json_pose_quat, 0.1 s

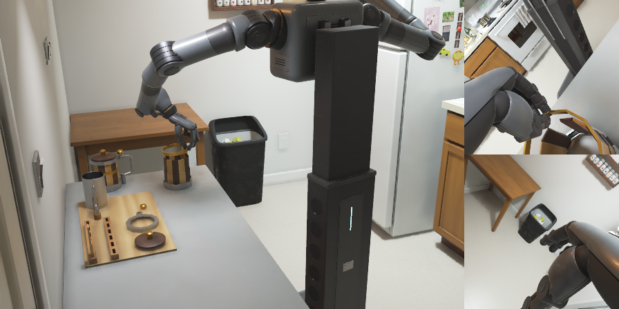R 374 -477 1343, 0 0 -100, 100 0 0, 96, tips 17 -13 122, 29 106 123, 6 107 125, -18 107 121. L 376 351 982, 0 -1 -100, 55 83 -1, 0, tips 17 -42 121, 24 -56 124, 6 -56 122, -13 -42 56. Base. Camera -1295 1072 1603, 82 -45 -34, -49 -87 -3
{"right": {"position": [0.374, -0.477, 1.343], "rotation": [0.000, -0.707, -0.707, 0.000], "gripper": 0.096, "thumb": [0.017, -0.013, 0.122], "index": [0.029, 0.106, 0.123], "middle": [0.006, 0.107, 0.125], "ring": [-0.018, 0.107, 0.121]}, "left": {"position": [0.376, 0.351, 0.982], "rotation": [0.000, -0.289, -0.957, 0.003], "gripper": 0.000, "thumb": [0.017, -0.042, 0.121], "index": [0.024, -0.056, 0.124], "middle": [0.006, -0.056, 0.122], "ring": [-0.013, -0.042, 0.056]}, "base": [0.000, 0.000, 0.000]}

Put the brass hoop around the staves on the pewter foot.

{"left": {"position": [0.376, 0.351, 0.980], "rotation": [0.000, -0.284, -0.959, 0.003], "thumb": [0.019, -0.060, 0.113], "index": [0.023, -0.045, 0.119], "middle": [0.006, -0.048, 0.119]}}
